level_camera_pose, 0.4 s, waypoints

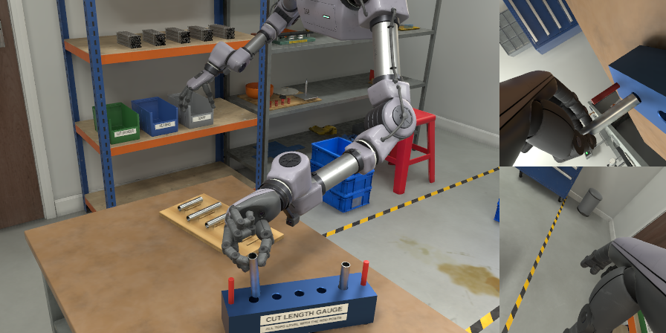R -186 568 1821, 0 100 0, -94 0 -35, 96, tips 15 -12 123, 26 105 124, 5 106 125, -16 106 122, -40 102 103. L 14 484 696, 12 22 -97, 98 -15 9, 10, tips 15 -34 124, 22 -59 126, 5 -59 125, -12 -43 56, -28 -40 51. Base. Camera 631, 1 41 91, 100 -2 0
R454642705500600500406500465096t500500500i500500500m500500500r500500500l500500500 L503621424512522403598485509010t500500500i500500500m500500500r500500500l500500500 B500500500

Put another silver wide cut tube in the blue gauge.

L502623422512522403598484509000t501483494i499510497m500508496
